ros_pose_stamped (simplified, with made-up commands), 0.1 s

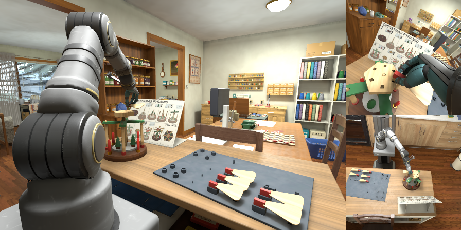R 547 365 1104, 3 39 -92, 100 -1 3, 8, tips 13 28 104, 20 49 105, 5 48 106. Base. Camera -77 -289 1190, 83 53 -16, 54 -84 0
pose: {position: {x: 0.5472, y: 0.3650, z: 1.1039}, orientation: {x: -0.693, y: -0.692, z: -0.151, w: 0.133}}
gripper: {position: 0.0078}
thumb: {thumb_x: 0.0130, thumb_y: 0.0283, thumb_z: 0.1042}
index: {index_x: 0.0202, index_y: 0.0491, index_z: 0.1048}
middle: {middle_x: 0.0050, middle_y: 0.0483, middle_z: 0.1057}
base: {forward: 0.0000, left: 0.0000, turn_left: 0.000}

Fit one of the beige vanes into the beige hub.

pose: {position: {x: 0.5470, y: 0.3647, z: 1.0983}, orientation: {x: -0.692, y: -0.694, z: -0.151, w: 0.126}}
gripper: {position: 0.0000}
thumb: {thumb_x: 0.0136, thumb_y: 0.0370, thumb_z: 0.1015}
index: {index_x: 0.0196, index_y: 0.0457, index_z: 0.1036}
middle: {middle_x: 0.0051, middle_y: 0.0437, middle_z: 0.1035}
base: {forward: 0.0000, left: 0.0001, turn_left: 0.000}
